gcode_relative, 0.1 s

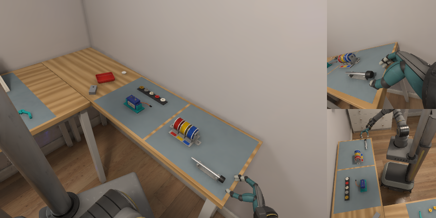R 456 -5 29, -33 85 -41, 93 37 0, 51, tips 13 7 104, 18 71 105, 3 71 105. Base. Camera 73 -167 629, 37 66 -66, 89 -44 6

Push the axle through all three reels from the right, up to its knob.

G91 G1 X-0.1 Y0.4 Z-0.6 A0.0 B0.0 C0.0 S51.2
